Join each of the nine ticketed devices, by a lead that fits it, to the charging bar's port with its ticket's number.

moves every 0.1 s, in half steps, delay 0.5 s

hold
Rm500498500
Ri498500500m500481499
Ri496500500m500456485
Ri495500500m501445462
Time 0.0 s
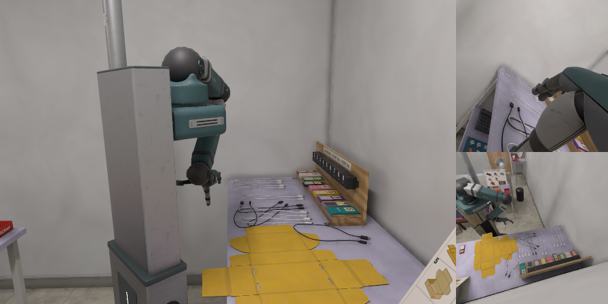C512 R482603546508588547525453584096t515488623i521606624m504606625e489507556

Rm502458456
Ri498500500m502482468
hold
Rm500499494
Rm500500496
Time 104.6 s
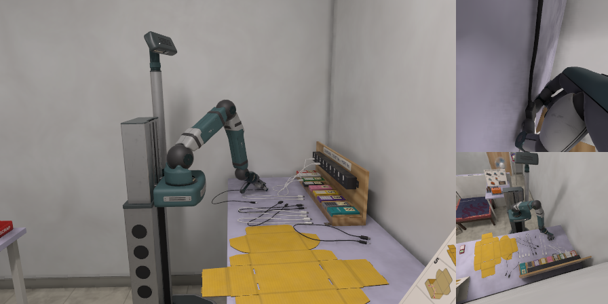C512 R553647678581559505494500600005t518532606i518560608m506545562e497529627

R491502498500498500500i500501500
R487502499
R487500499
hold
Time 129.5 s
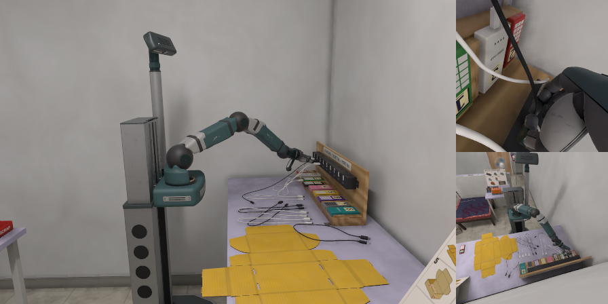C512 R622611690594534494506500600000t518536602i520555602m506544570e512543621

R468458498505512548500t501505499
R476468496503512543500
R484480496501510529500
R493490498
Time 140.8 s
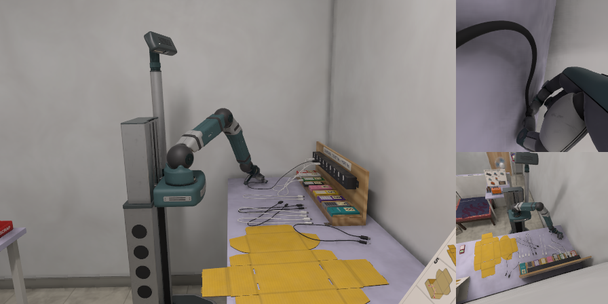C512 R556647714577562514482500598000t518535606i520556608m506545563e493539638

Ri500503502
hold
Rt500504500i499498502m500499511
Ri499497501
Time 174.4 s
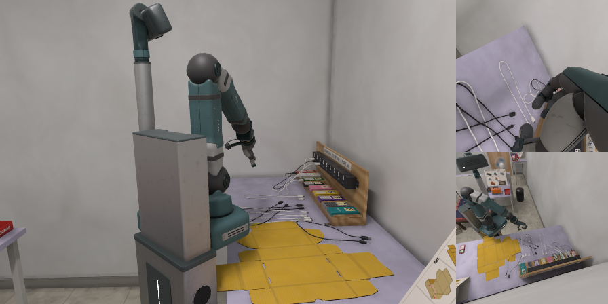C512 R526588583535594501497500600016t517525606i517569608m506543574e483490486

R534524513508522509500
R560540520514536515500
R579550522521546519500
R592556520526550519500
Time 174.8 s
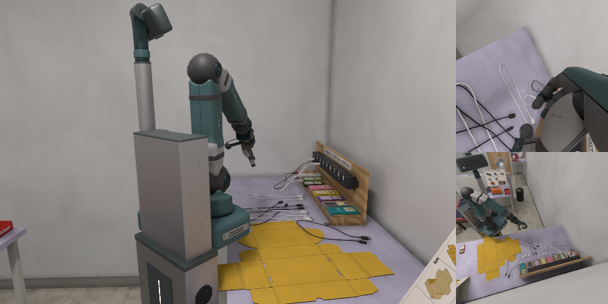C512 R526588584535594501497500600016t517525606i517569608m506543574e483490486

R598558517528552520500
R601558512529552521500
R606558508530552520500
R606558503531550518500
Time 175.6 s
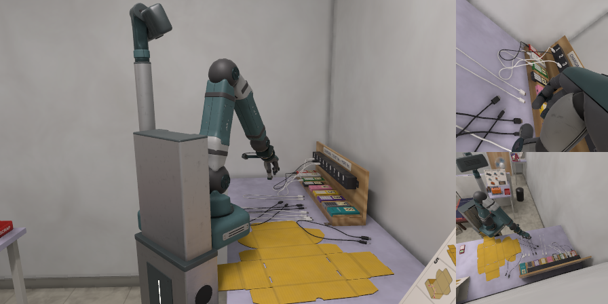C512 R552605591515598512551481584016t517525606i517569608m506543574e499493511

R553526489518522505500
R527512493
R512504495
hold
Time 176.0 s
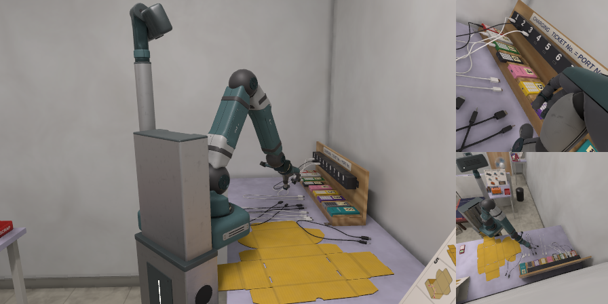C512 R573617593509595530579475556016t517525606i517569608m506543574e515501523

R501500498500500500500
R502500501498498499500
R504502516492490493500
R510504535486482485500
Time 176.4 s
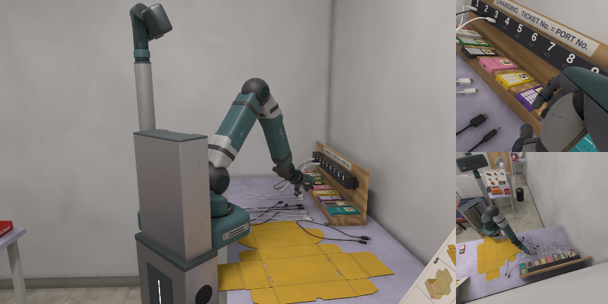C512 R585623591510591541588473538016t517525606i517569608m506543574e524507527

R515506555477470475500
R517508567471462467500
R516510573470458464500
R514510577470458464500
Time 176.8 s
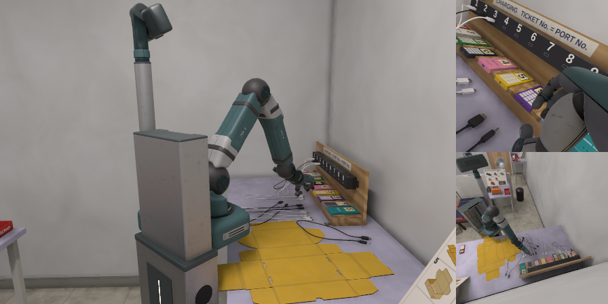C512 R585623592510591540588473540016t517525606i517569608m506543574e524507527

R513508579470458464500
R512508580471460462500
R509510581472460461500
R504512581472458461500
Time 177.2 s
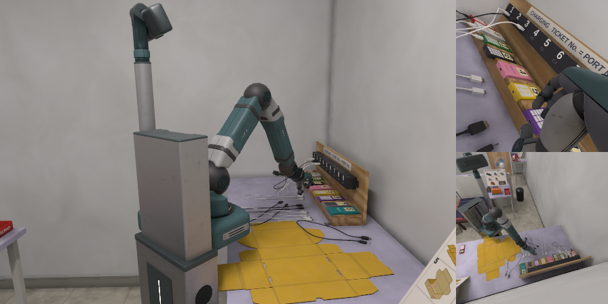C512 R589625603521594526569467564016t517525606i517569608m506543574e526511532

R503510580473460459500
R502510582475460460500
R499510582475460460500
R498510580476462461500
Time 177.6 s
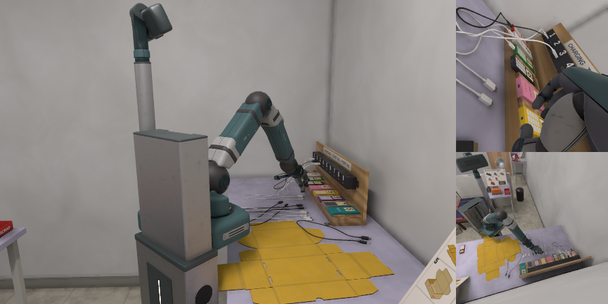C512 R593627620540590514536470588016t517525606i517569608m506543574e528519541

R496508563482470467500
R496504544488480477500
R497500521495490488500
R498500508498496496500
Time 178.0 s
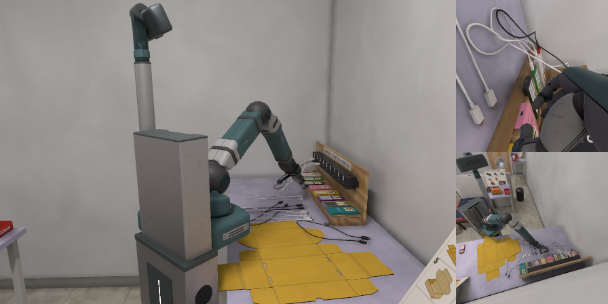C512 R595629637562578512500485599016t517525606i517569608m506543574e528528549

hold
hold
R495510497500506512500i500499500
R490520494499514525500t500503499i501497498m500500499
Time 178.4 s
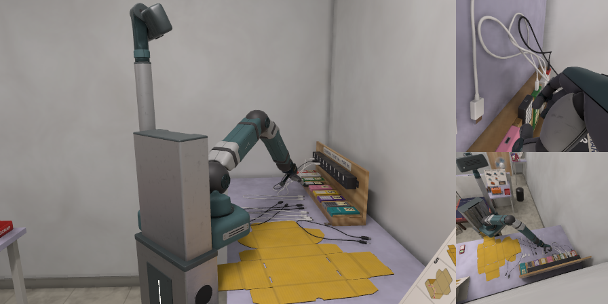C512 R595630649574565516479500598016t517525606i517569608m506543574e528537556

R484530488500522537500t500501500i500499500m500500501
R480536486497528545500t500503499i500497499m500500499
R479540488496530546500t500504499i500496499m500500497
R481542489496528539500t500500501i500500501m500500501
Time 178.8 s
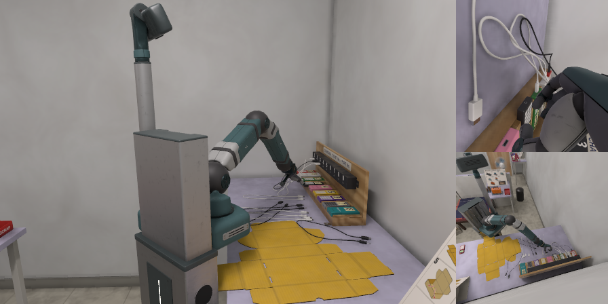C512 R595630650574565516479500598016t517525606i517569608m506543574e528537556

R488544493498518524500t500498501i500502501m500500502
R496544495498510511500
R510532499t500499500
R521518496500504500500
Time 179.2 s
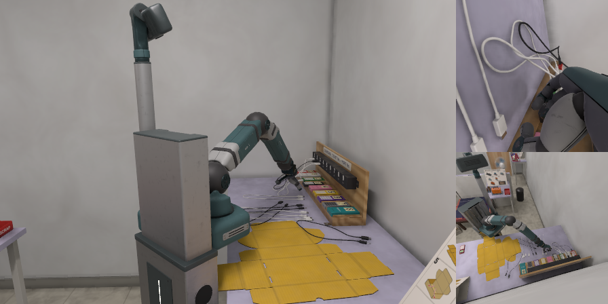C512 R591638647554584504496498600012t517528606i517566607m506543573e528539557

R524504495500504500500
R522504494
R515504497
hold
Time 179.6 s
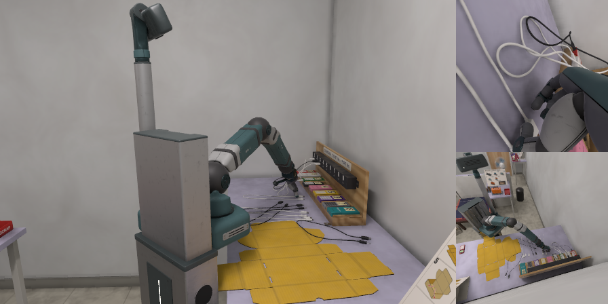C512 R588647645540591497509500600013t517527607i517567608m506543574e529544559

R503504499500500500500i499500501
hold
Rt500505500i500496501
Ri500495500
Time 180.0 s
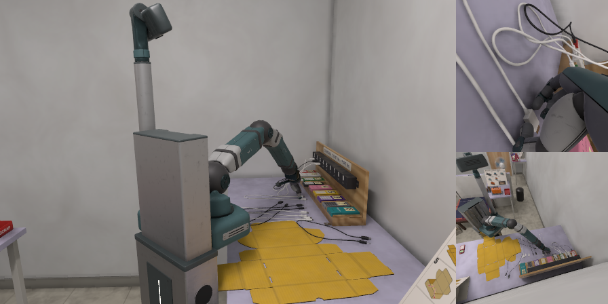C512 R593648644540591496511500599013t517527606i518567607m506543575e531547558

R501502498
Ri501495500
Rt501502500i501495501
Ri500498501
Rt501503498i501496498m500500499
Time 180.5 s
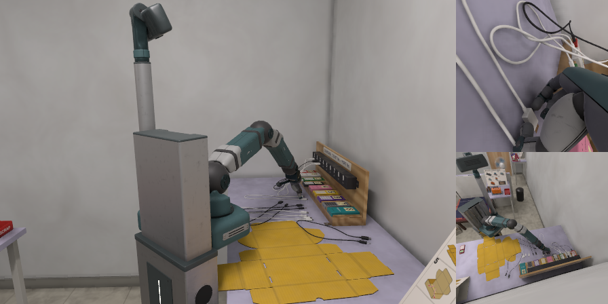C512 R593648645540591496511500599011t517529607i517565608m506543574e532548558

R501504498499498497500t501509495i502491495m500500497
R501504498500488488500t501513494i502488494
R498504499499478474500m500500497
R498504499500468461500m500500497
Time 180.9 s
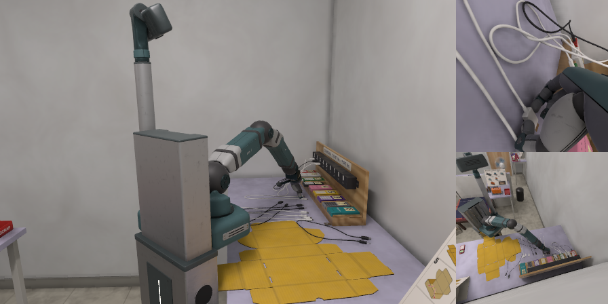C512 R593648644540591496511500599006t517531607i518560608m506543575e532548558

R499506497502466453500i502488494m500500497
R499506497504470454500m500500497
R501506498504478461500
R501506498502488476500i503487493m500500497
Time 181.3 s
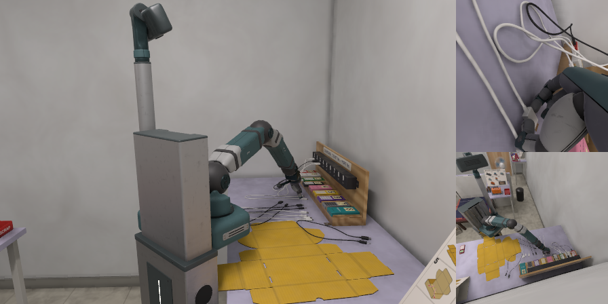C512 R594648645546589498506499600005t518532606i518560608m506543572e531547558

R501504498502494489500
R500504500m500500497
hold
Rt502514493i500486492m500501498
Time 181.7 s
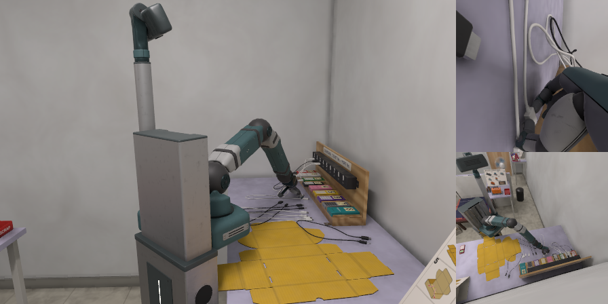C512 R594647645570570512483499599004t518532606i518560608m506543568e530546559

R499506497t502519489i501482488
R499502497i501481488m500501499
Rt503520488m500501499
hold
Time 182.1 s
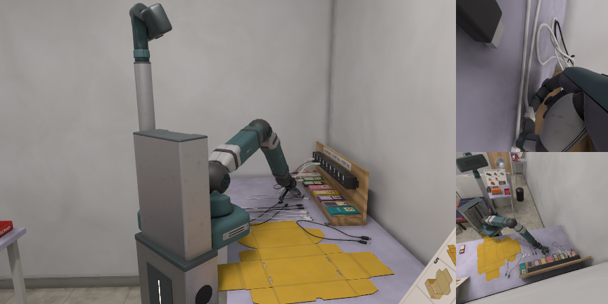C512 R594647645575564516480499598004t517532606i521559608m506543565e530546559

Rt503517490i503483489
R500500500500500500500t502513493i502486492m500501499
Rt501509495i502489494
R500482500m500500499
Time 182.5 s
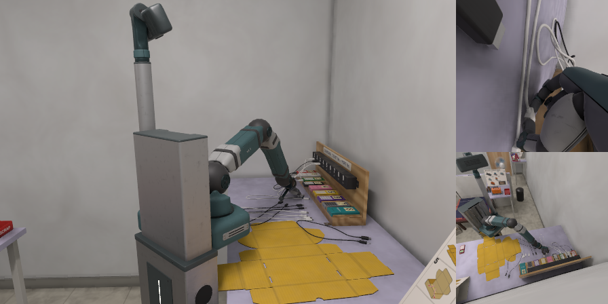C512 R594647645575564516480499598005t517533607i519560608m506544563e530546559

R500460500t501511494i499489493
R503430506t501509495i500490494m500499500
R508410514501500503500
R513398526500502504500i502489494
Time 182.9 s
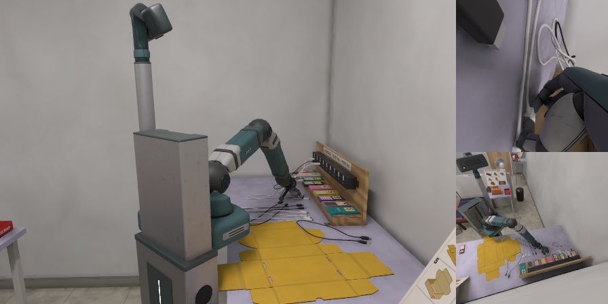C512 R594647645575564516480499598005t517533607i521559609m506546562e530546559

R518394538501502505500
R519394543501502505500
R521396544501502505500
R530408540502504504500t500511494i502488493m500500501
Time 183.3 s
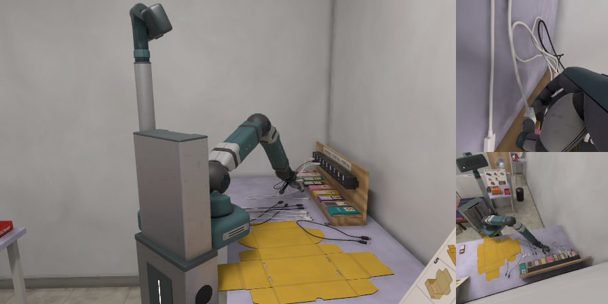C512 R595636646575564516480499598005t518532607i518560609m506545562e529540557

R544426537502506504500t500513493i503486492
R553460524502506504500t500515492i503484490
R554492510502506501500t501517491i504482489
R536506502t502519489i502481487
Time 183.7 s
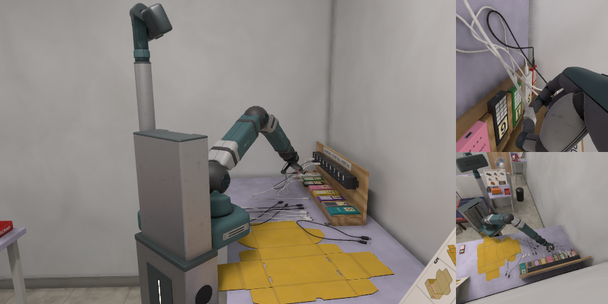C512 R598614654572567515481498598005t518532607i518560609m506545562e526533554

R514504499t502516491i501483489m500500499
R503500499500500500500t502512494i502486492
Rt502509496i501489494
hold
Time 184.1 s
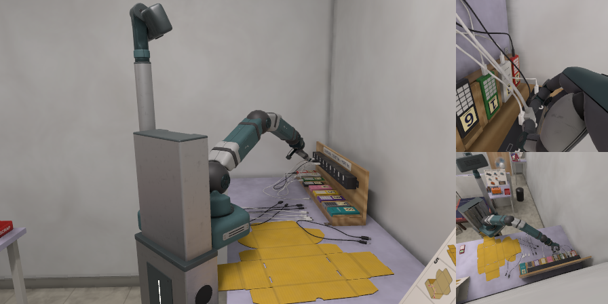C512 R608601660571569513486496599005t516533607i520560609m506545563e529537555

hold
R502508501505504503500
R508520502508508509500
R516534504512514516500
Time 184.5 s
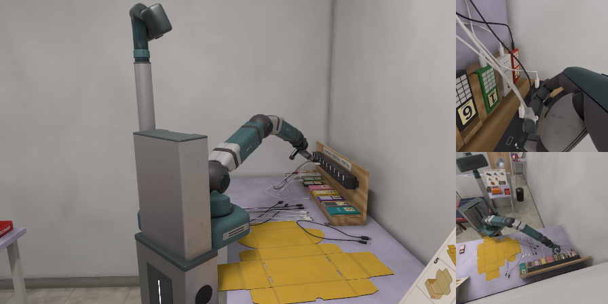C512 R611601660571569512487496599005t516533607i521559609m506545562e531541556

R520542505517518519500
R524538502516516516500
R527524502510512510500
R527510502504506505500
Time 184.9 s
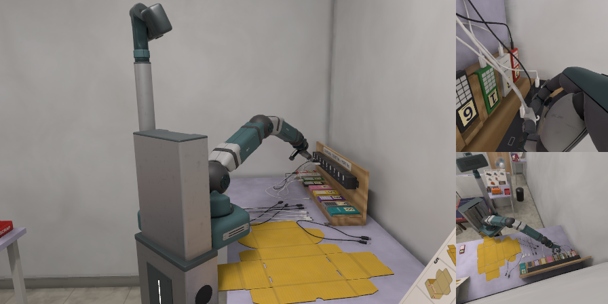C512 R611603660570570512489494599005t516533607i520559609m506545562e531542556

R522504501502504501500
R513500501
hold
hold
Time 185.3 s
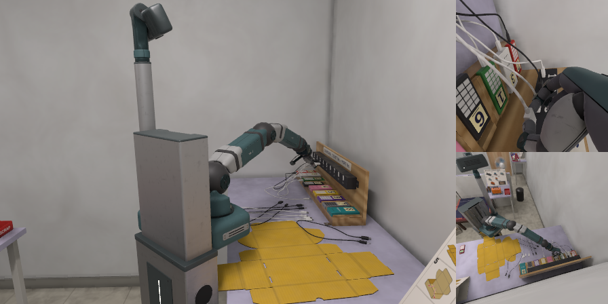C512 R616611661563577512502483599005t516533607i520559609m506545562e534549557

R507498500
R514498499
R516500500
R514498499500502500500
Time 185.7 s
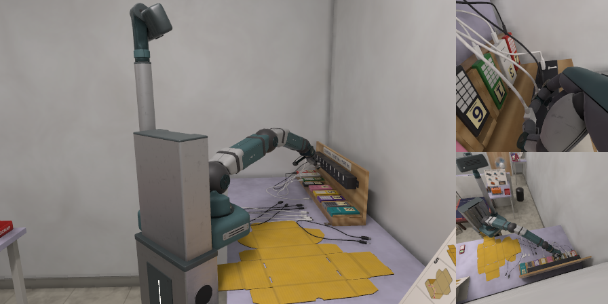C512 R620612661562578511505482598005t516533607i520559609m506545562e536556558

R510500499
Rt501511494i501488492m500500501
Rt501513493i502486491
Rt501515492i502484490
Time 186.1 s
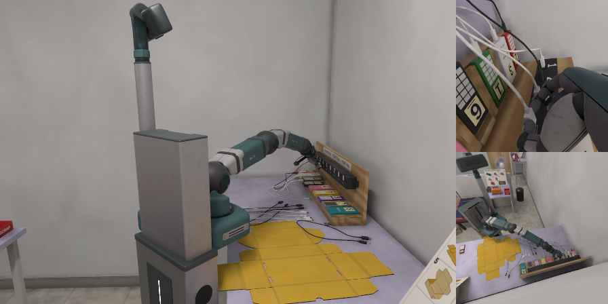C512 R622612661562577511505482598005t516533607i520559609m506545562e537558558

Rt501518490i504481488
R509500501t501520488i504480486
R515500502
hold
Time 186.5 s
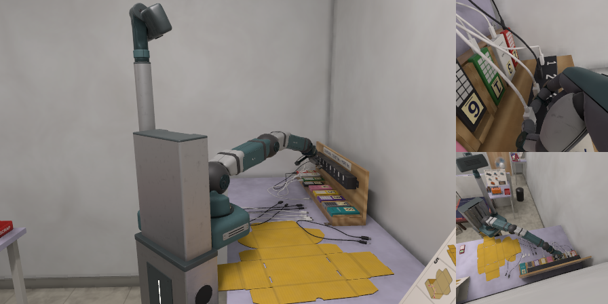C512 R623612661562577511505482598005t517532607i518560609m506545562e538561558

R507500500500500500500
hold
hold
R504498500
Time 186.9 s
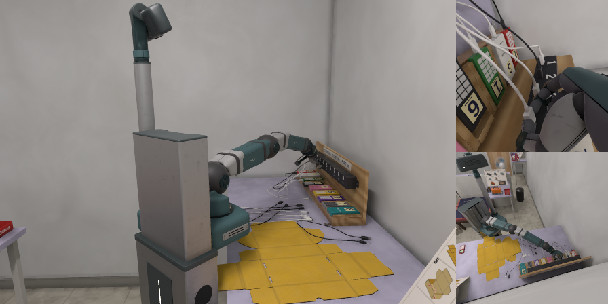C512 R623612661562577510506482598005t517532607i519559608m506545563e538562558

R506496501
hold
hold
R506496501507502500500
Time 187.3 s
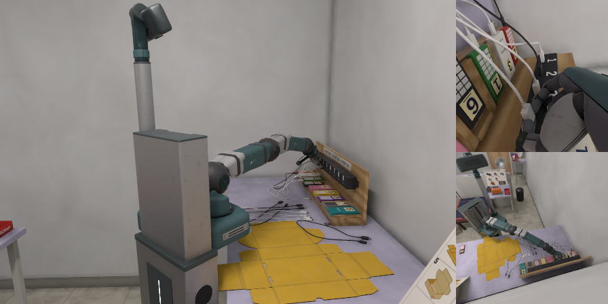C512 R624612661562577510506483598005t517532607i519559608m506545563e538565558

R504496500512504500500
R504496500512504500500
R503498502509502501500
R503498502500500500500
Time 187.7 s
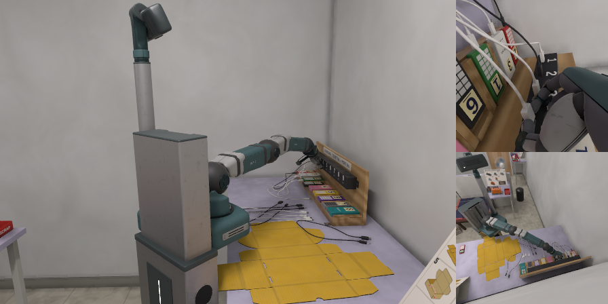C512 R625612661562578510506483598005t518532607i520559608m506545563e539567558

R503498502490496501500
hold
hold
R502500501500500500500
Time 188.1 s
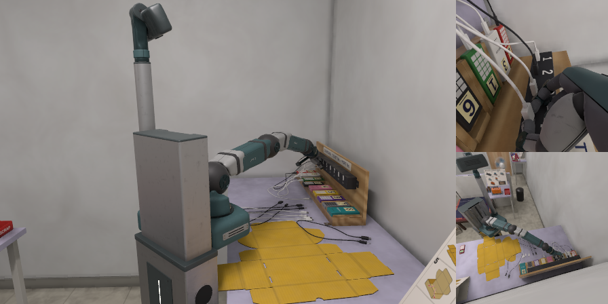C512 R625611661563577513508477597005t517532607i520559608m506545563e538561558

hold
hold
R502500501498500499500
R502500501496498500500
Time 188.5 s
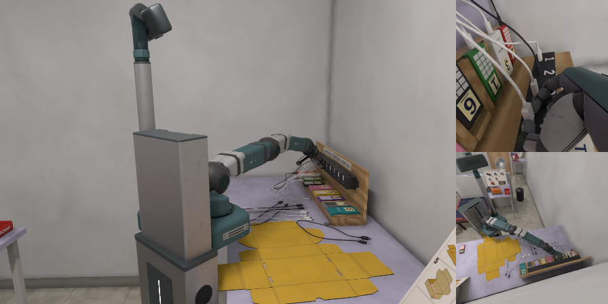C512 R625611661562577511507481598005t517532607i520559608m506545563e539564558

hold
hold
hold
R496500500
R488500500500498500500
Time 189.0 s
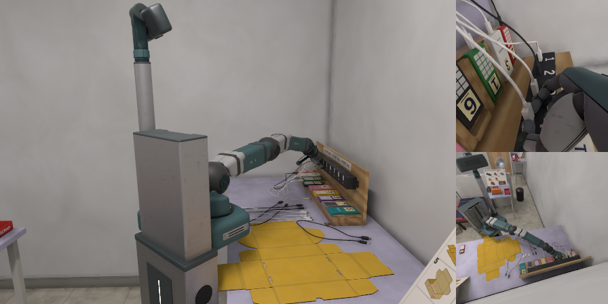C512 R625611661562577511507481598005t517532607i520559608m506545563e539565558

R484500500t501518489i503482488
R482500499t500514492i502485491m500500499
R482500499500498500500t500510495i502489494m500501498
R484500500t500509495m500500499
